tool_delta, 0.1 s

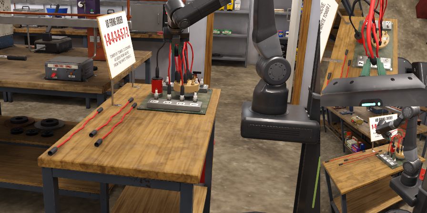R 77 298 1778, 5 84 54, 100 -3 -4, 17. Base. Camera 576, 0 30 95, 100 -2 0

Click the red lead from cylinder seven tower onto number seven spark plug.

R515472508496512506483 B500500500
